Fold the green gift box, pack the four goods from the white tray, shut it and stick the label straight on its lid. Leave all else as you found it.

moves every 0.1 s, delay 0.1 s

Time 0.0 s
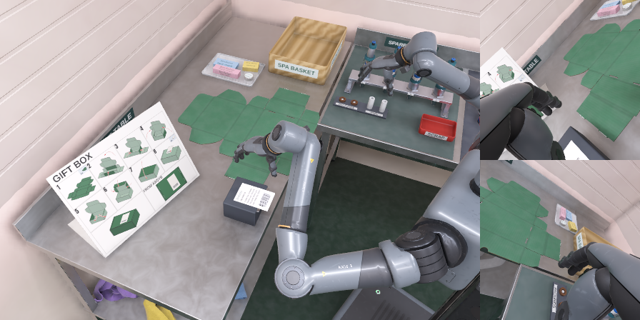C548 R618721536499600500426499567096t517487622i529606624m506607625r482607621e713722506 L514733456500600500574500432096t517513622i529394623m506393625r482393621e532731360

hold
R500498500 L500498500
R500494500e500494500 L500494500e500494500
R500489500e500489500 L500489500e500489500
R500483500e500484500 L500484500e500484500
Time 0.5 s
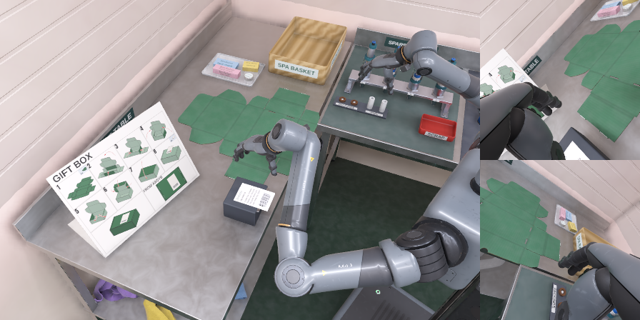C548 R618719536499600500426499567096t517487622i529606624m506607625r482607621e713720507 L514731456500600500574500432096t517513622i529394623m506393625r482393621e532730360

R500479499e500480500 L500479499e500481500
R500474499e499476501 L500474500e499477501
R500477500e499479501 L501477500e499479501
R500482500e500482500 L501482500e500482500
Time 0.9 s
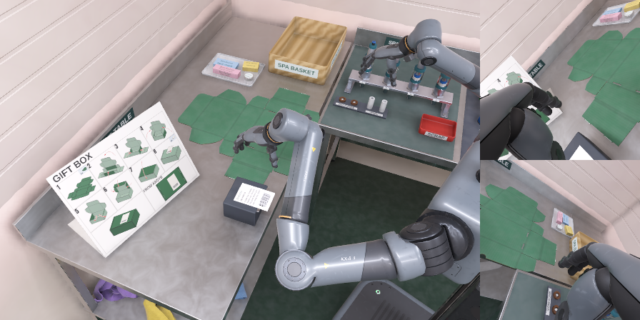C548 R618709536499600501426499567096t517487622i529606624m506607625r482607621e712712507 L514721456500600501574500432096t517513622i529394623m506393625r482393621e532722360

R500483500e500482499 L500482500e500482500
R500480500e500481500 L500480500e500481500
R500480500e500481500 L500480499e500481500
R500482500e501482500 L500482500e500481499
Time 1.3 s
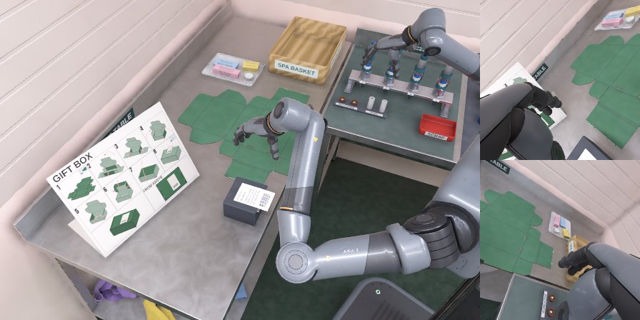C548 R618701536499600500426499567096t517487622i529606624m506607625r482607621e712704507 L514713456500600500574500432096t517513622i529394623m506393625r482393621e532713361

R500483500e501482499 L500482500e500482500
R500481500e500481500 L500480500e500481500
R500480500e500481500 L500481500e500481500
R500481499e500482500 L500482500e500481499
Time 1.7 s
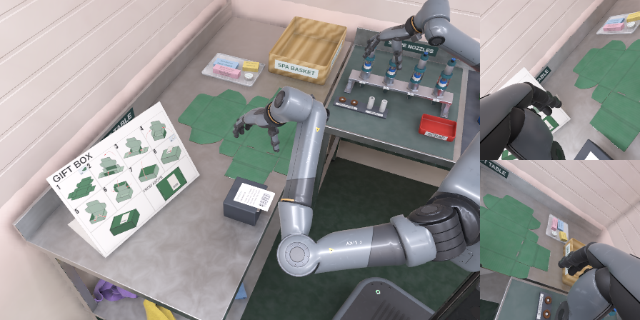C548 R618693536499600500426499567096t517487622i529606624m506607625r482607621e712695507 L514704456500600500574500432096t517513622i529394623m506393625r482393621e532705361

R500481499e500481500 L500481500e500481500
R500482500e501482499 L500481499e500481500
R501480500e500481500 L500480500e500481500
R501481500e500481500 L500481500e500481500
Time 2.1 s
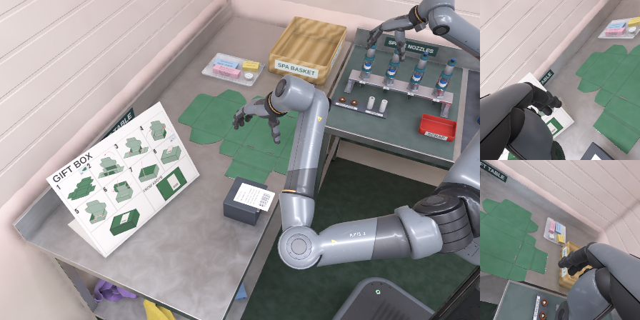C548 R618685536499600500426499567096t517487622i529606624m506607625r482607621e712687507 L514696455500600500574500432096t517513622i529394623m506393625r482393621e532697361

R500482500e500481500 L500482500e500482500
R500483500e500482500 L500483500e500483499
R500482500e500483500 L500483500e500483500
R500482500e500483500 L500483500e500483500
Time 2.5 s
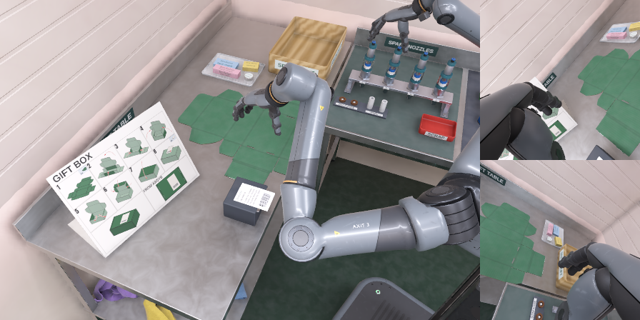C548 R618677536499600500426499567096t517487622i529606624m506607625r482607621e712679507 L514688456500600500574500432096t517513622i529394623m506393625r482393621e532689361

R500485500e500484499 L501485500e501484499
R500490500e502487498 L501490499e501486497
L500495499
hold
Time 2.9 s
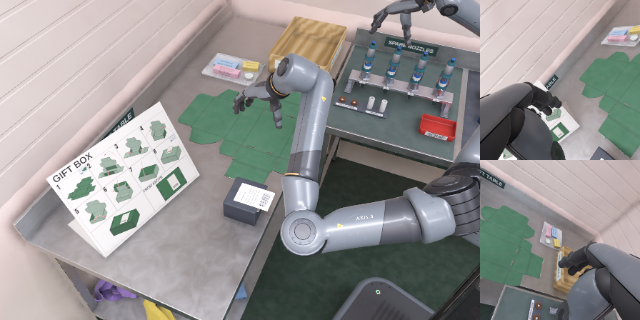C548 R618671536499600500426499567096t517487622i529606623m506607625r482607621e713672507 L514683455500600500574500432096t517513622i529394623m506393625r482393621e532682360

hold
hold
hold
hold
B499500495
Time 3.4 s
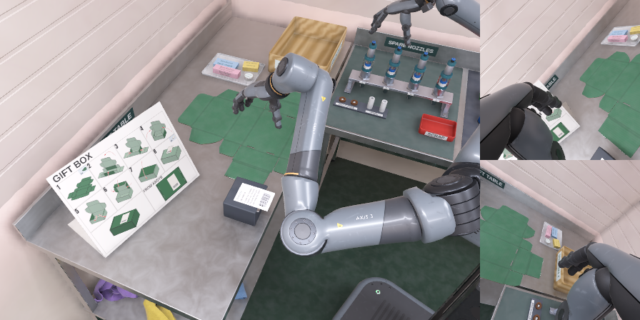C548 R618671536499600500426499567096t517487622i529606624m506607625r482607621e713672506 L514683455500600500574500432096t517513622i529394623m506393625r482393621e532681360

B498500485
B497500471
R502499500 L502499502 B497500459
B496500449
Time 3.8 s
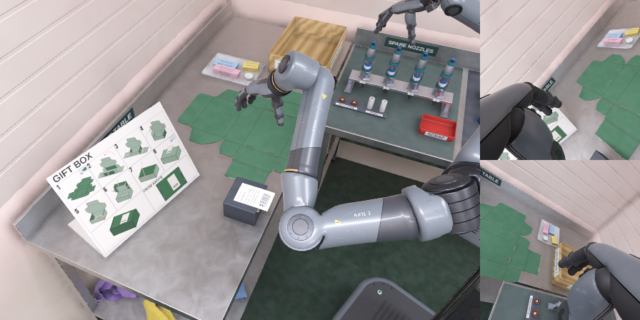C548 R624671537500600501428499570096t517487622i529606623m506607625r482607621e718672504 L517683460500600501571500429096t517513622i529394623m506393625r482393621e532681364

R503500501 B494500440
L501500500 B493500433
B493500428
L502499499 B493501424
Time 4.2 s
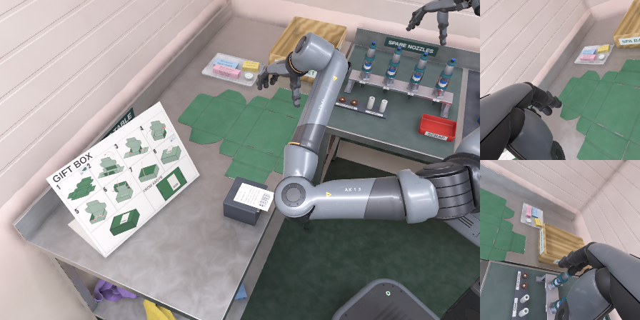C548 R652671538500600500442499581096t517487622i529606623m506607625r482607621e738672489 L533683482500600500558500418096t517513622i529394623m506393625r482393621e531681384

B492501422
R501500500 B492501421
L500499500 B492501423
B493501426
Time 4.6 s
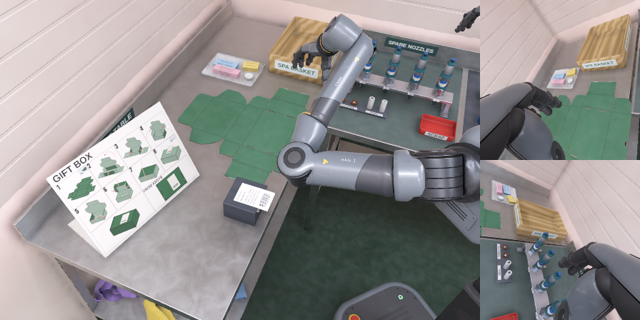C548 R689671532500600501462499592096t517487622i529606623m506607625r482607621e761672465 L560683505500600500537500407096t517513622i529394623m506393625r482393621e535681411

B493501433
B494500440
R498500500 B495500448
L498500500 B496500458
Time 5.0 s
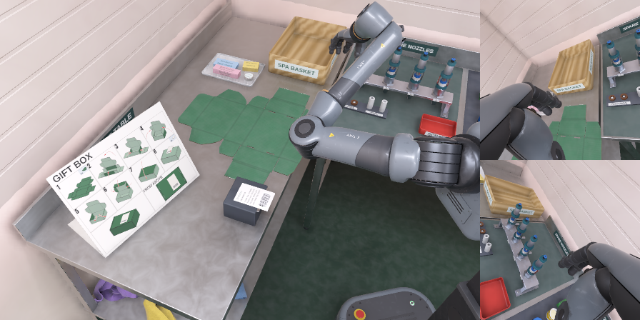C548 R720671520500600501482499598096t517487622i529606623m506607625r482607621e776672439 L588683520500600500517500402096t517513622i529394623m506393625r482393621e544681433

R498499501 B497500469
L498500499 B498500481
hold
R498500501 L497501500 B503500504
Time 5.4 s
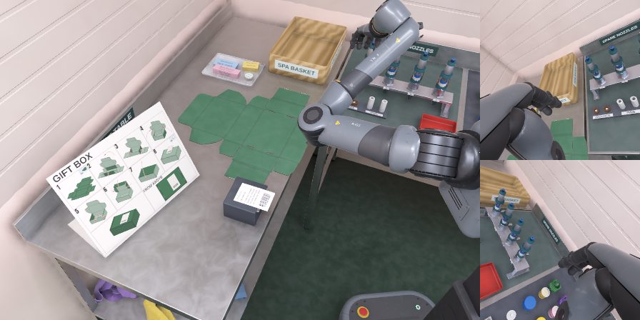C548 R734671512500600501492499600096t517487622i529606623m506607625r482607621e782672426 L602683525500600500507500400096t517513622i529394623m506393625r482393621e550681443

L498501500 B509500515
B515501526
R498501503 B521501535
R497501503 L498501502 B527501543
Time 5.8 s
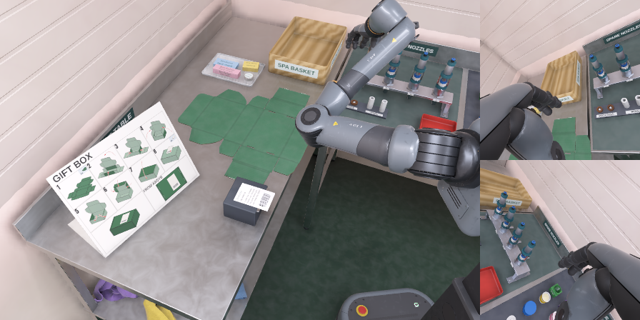C548 R728671517500600501488499599096t517487622i529606623m506607625r482607621e780672433 L597682525500600500511500401096t517513622i529394623m506393625r482393621e547681442

L497501501 B532502549
B536502558
B540503564
B543503568
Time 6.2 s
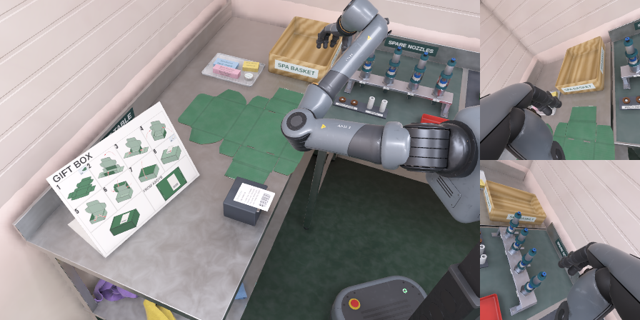C548 R704671540499600501473499596096t517487622i529606623m506607625r482607621e768672465 L573683527500600500526500403096t517513622i529394623m506393625r482393621e537681437

R498500501 B546503573
L498500500 B548504575
B550504579
B550504579
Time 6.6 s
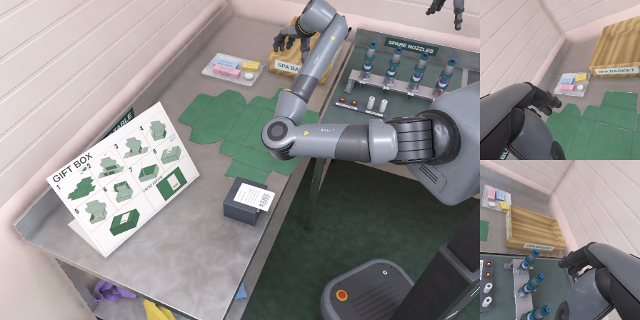C548 R664671566499600501453499588096t517487622i529606623m506607625r482607621e743672506 L539683524500600500547500412096t517513622i529394623m506393625r482393621e524681428

R498499498 B550504578
B549504577
B547504574
B544503569
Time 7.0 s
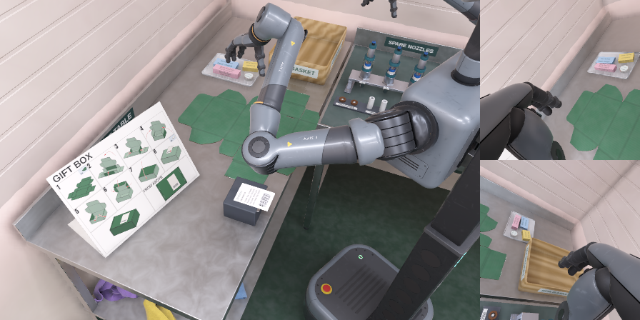C548 R614671583499600500433499574096t517487622i529606623m506607625r482607621e705671544 L503683512500600500567500425096t517513622i529394623m506393625r482393621e512681415

B541503564
B538503558
R502499499 B533502552
B528502543
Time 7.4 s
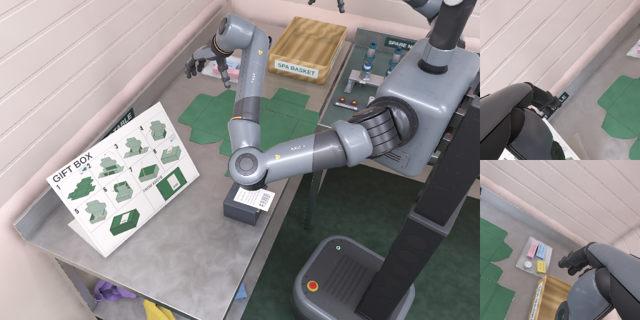C548 R571671587500600500419499559096t517487622i529606623m506607625r482607621e668671568 L476683496500600500580500440096t517513622i529394623m506393625r482393621e504681403

L502499500 B522501534
B516501526
R504499500 B510501516
L503499501 B505501509
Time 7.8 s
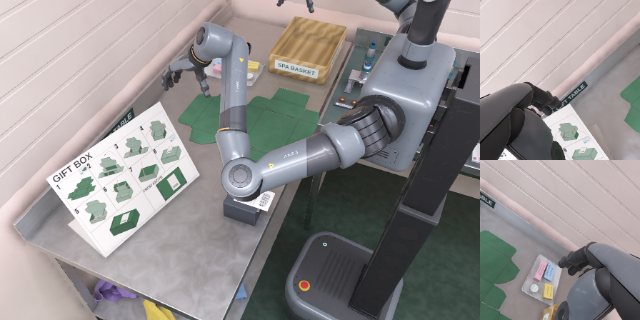C548 R546671586500600500413500550096t517487622i529606623m506607625r482607621e646671578 L462683485500600501586500450096t517513622i529394623m506393625r482393621e501681396

B501501513
B499501528
L500499498 B499501545
R498499497 L498500496 B500501550
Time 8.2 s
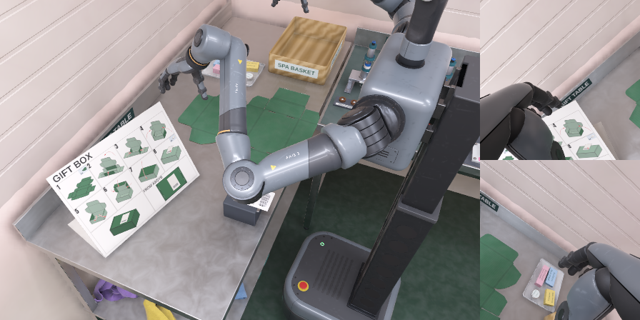C548 R542671585499600500411499546096t517487622i529606623m506607625r482607621e640672579 L461683481500600500588500453096t517513622i529394623m506393625r482393621e502681392

B500501538
B500501517
R503500503 L503499504
hold
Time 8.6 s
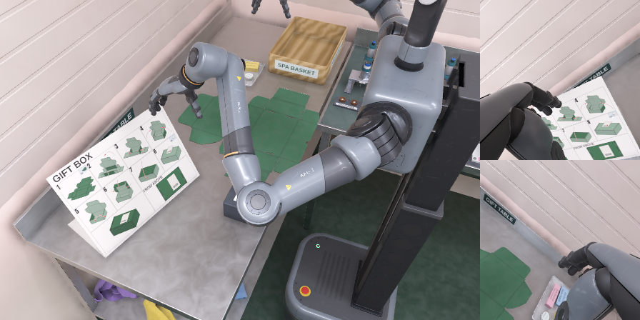C548 R525671574500600501407499536096t517487622i529606623m506607625r482607621e625672582 L457683461500600501593500464096t517513622i529394623m506393625r482393621e510681379

hold
hold
hold
hold
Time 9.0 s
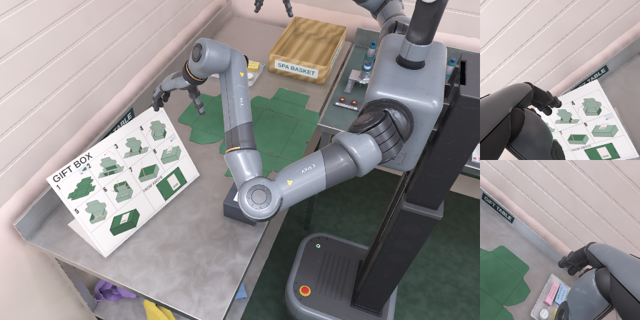C548 R528671576499600500407499537096t517487622i529606623m506607625r482607621e626672581 L459683464500600500593500463096t517513622i529394623m506393625r482393621e509681381

L500500500
hold
hold
B500500500
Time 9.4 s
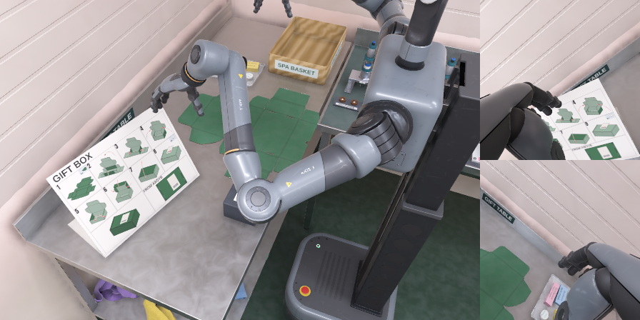C548 R528671576499600500407499536096t517487622i529606623m506607625r482607621e626672581 L458683464500600500593500463096t517513622i529394623m506393625r482393621e509681381

Lm500507500r500502500
Lm500533495r502520501
Lm500556474r504551488
Li500501500m500552458r505563459
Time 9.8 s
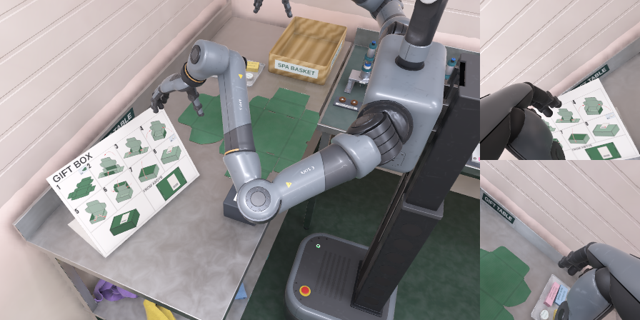C548 R527671576499600500407499536096t517487622i529606623m506607625r482607621e626672581 L458683463500600501593500463096t517513622i529394623m506404624r482398622e509681381

Lm500530460r503545449
hold
Lm500503492
Lm500501494r500500494
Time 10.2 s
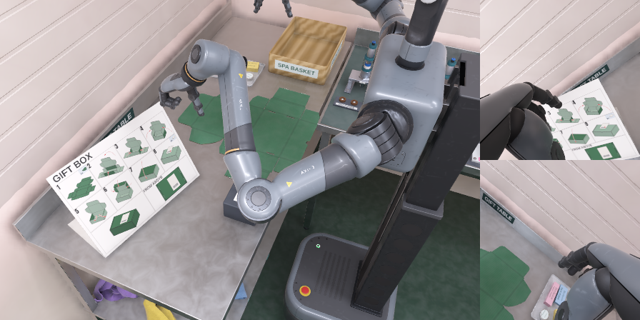C548 R528671576499600500407499536096t517487622i529606623m506607625r482607621e626672581 L458683464500600500593500463071t517513622i529395624m506455581r487460574e509681381

Lm500500496r500499496
Rm500493500r500499500
Rm500467495r502480501
Rm500444474r504448488
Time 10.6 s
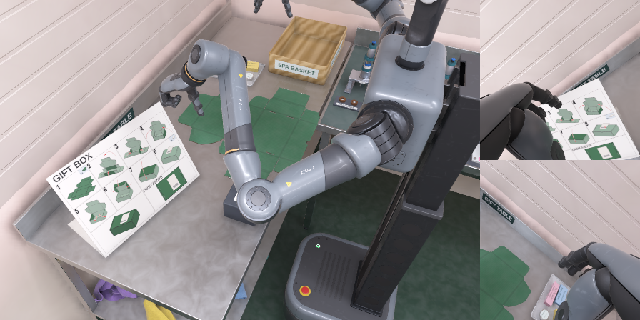C548 R528671576499600500407499536096t517487622i529606623m506606625r482607621e626672581 L458683464500600500593500463071t517513622i529395624m506456575r487460567e509681381

Ri500499500m500448458r505437459
Rm500470460r503456448
Rr501483459
Rm500497492
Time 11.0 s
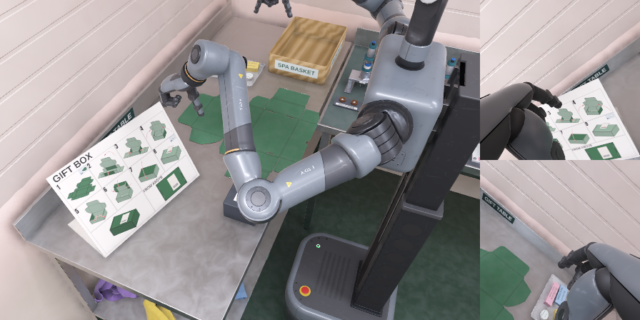C548 R528671576499600500407499536072t517487622i529605624m506546587r487542586e626672581 L458683464500600500593500463071t517513622i529395624m506456575r487460567e509681381

Rm500499494r500500494
R500502499500499500500t500503501i499492502 L501501501
R501510496500495500500t500508502i499490502 L505509509
R501520492500491500500t500511502 L511518519
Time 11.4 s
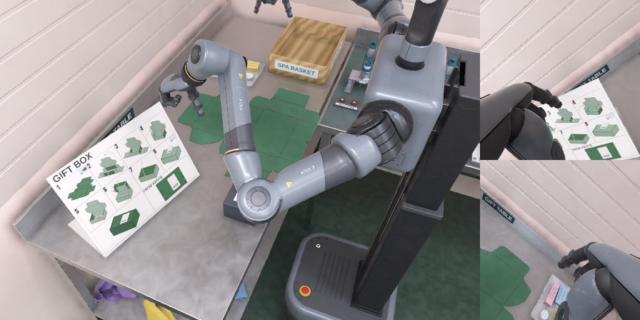C548 R528671576499600500407499536070t517487622i529604624m506544576r487540567e626672581 L458683464500600500593500463071t517513622i529395624m506456575r487460567e509682381

R502529490500486500500i500495500 L516526528
R502534488500483500500t500507502i499490501m500500499r500500499 L519531533
R502537486499482500500t500500499i500500499m500500501 L520533535
R502537485499482500500t500506501i500495501m500500499 L519532534
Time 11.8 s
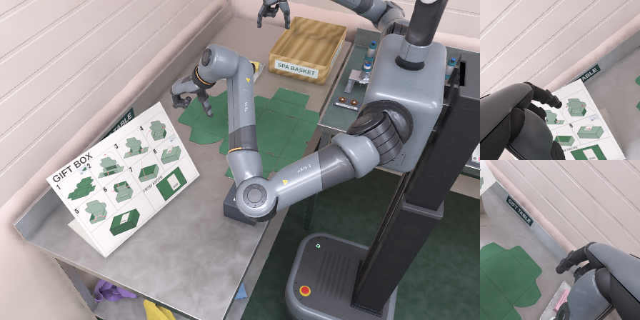C548 R528683571499600500402499517053t517498624i528593626m506544575r487540567e630681579 L465693475500600500593500463071t517513622i529395624m506456575r487460567e509687386

R502537486500482500500t500519500i499484500m500500497r500500498 L517532532
R502536486500482501500t500499499i500502499m500501500r500500501 L515531529t500497501i499508502
R502537485500482501500t500503500i500496500m500500499r500500499 L513530526500502500500t500492502i499513502
R502537486500482500500t500489499i501513499m500500502r500500501 L511529523501505500500t500488502i499516499
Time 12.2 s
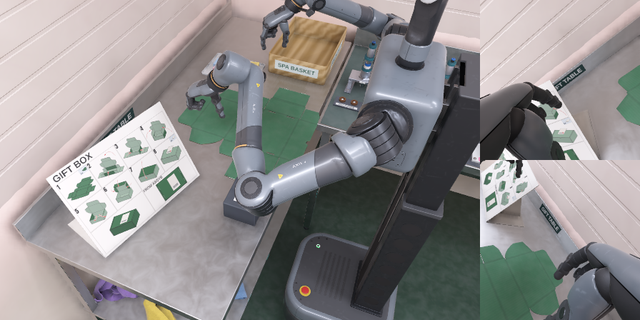C548 R529699565499600500400499490036t517510625i527581626m506544573r487540566e634690575 L472707489500600500593500463070t517513622i529396624m506456575r487460567e509693395

R502537486500482500500t500493499 L507528519501511501500t500490501i499511495
R502536486499483500500 L503527515501516501500t500490498i499510489e503504495
R502536485499483500500 L500525511502517501500t500490493i499511486
R502536485500482500500 L499525508502517501500t500489487i500504493
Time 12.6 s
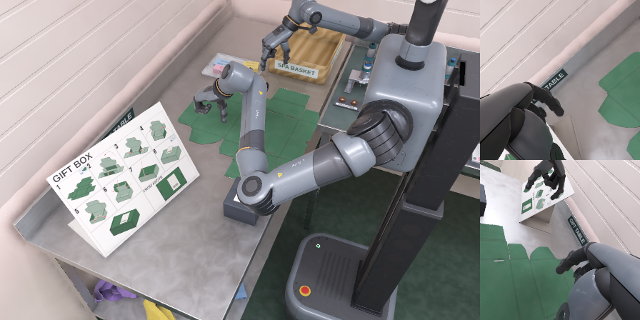C548 R530715559499600499407499464053t517499624i528594625m506544575r487540566e637695572 L476719498499600501586501449048t517500624i527415620m506456575r487460567e511696397

R502536486500482500500 L497524506502518501500t500489486i500503494
R502536486500482500500 L496523507502518501500t500493497i500502499m500500499r500500499
R502536486500482500500 L496523506502518500500t500490502i499512494m500500497r500500497
R502536487500483500500 L496524506502518500500t500499497i500501499m500501500r500500499
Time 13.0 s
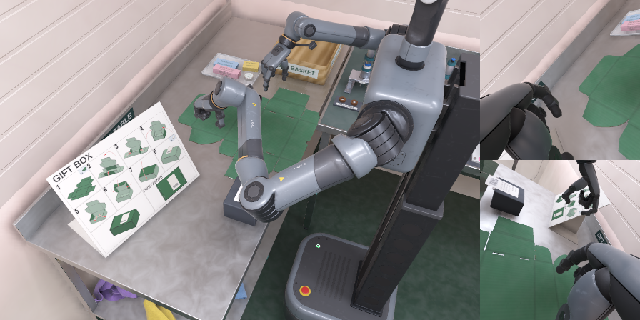C548 R531731553499600499420499440054t517498624i528594625m506544575r487540566e636699570 L475730501498600504570504428030t517486611i527422610m506456575r487460567e512698394

R502530488500485501500 L496524506502517501500t501493494i500506497m500500499r500500499
R502524490500488501500 L496524506501517501500t500503494i501495501m500500502r500500502
R501513495500493500500 L496523507501518501500t500503498
R500504499 L496523507502518501500m500500501r500500501
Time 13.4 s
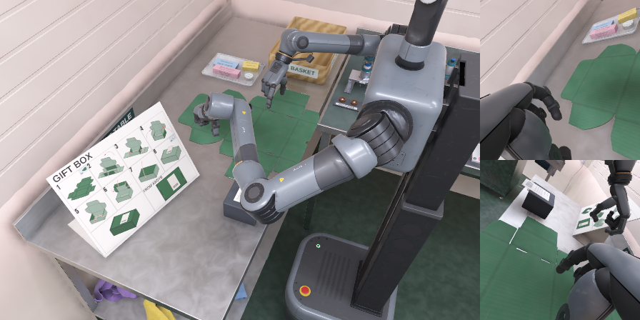C548 R531744548499600499435498424054t517498624i528594625m506544575r487540566e634702568 L473741504499600506548506413022t518480608i526428607m506456574r487460566e513698394

L496523506502517501500
L496523506502517501500
L496522507502518501500
L496522506501517501500
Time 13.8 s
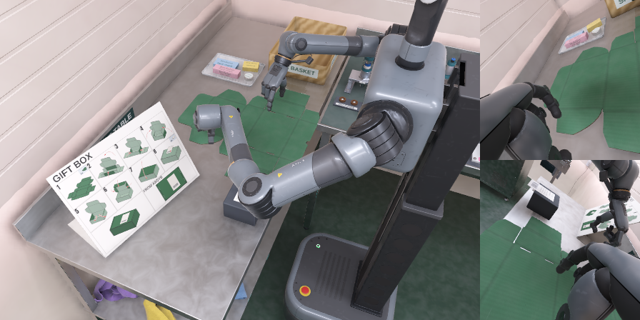C548 R531745547499600499437498422054t517498624i528594625m506544575r487540566e633702568 L471751507499600509523509403028t517484608i527424609m506456575r487460567e511697397

L497519506501515501500
L498515504501512501500
L499508502501507500500e498497509
hold
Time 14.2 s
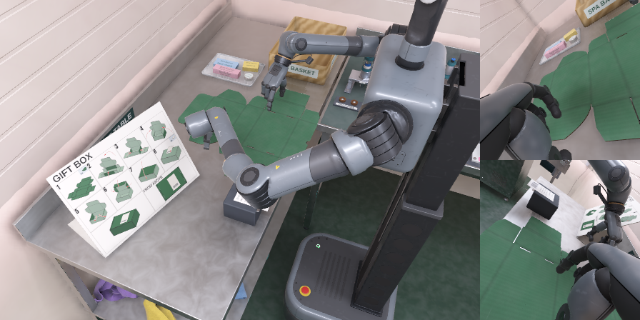C548 R531745548499600499437498422054t517498624i528594625m506544575r487540566e633702568 L470759510500599510501510401028t517484608i527424609m506456575r487460567e510697404

L500500500
hold
R500502500
R500513500
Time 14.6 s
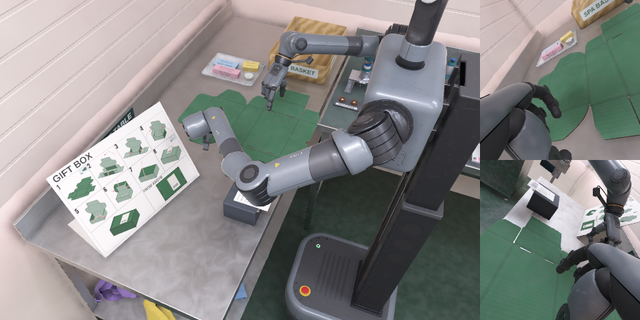C548 R531745547499600499437498422054t517498624i528594625m506544575r487540566e633702568 L470760510501599511499511401028t517484608i527424609m506456575r487460567e510696405

R500526501
R501537501500501500500
R501544501
R501543501
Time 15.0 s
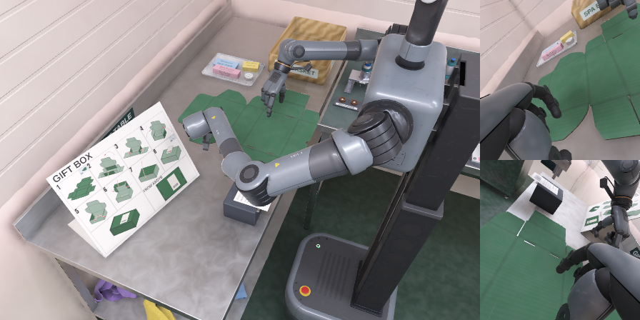C548 R531755548499600499436498423054t517498624i528594625m506544575r487540566e633705566 L470760510500599511499511401028t517484608i527424609m506456575r487460567e510696405

R500538501
R500529500
R499520499
R492510500
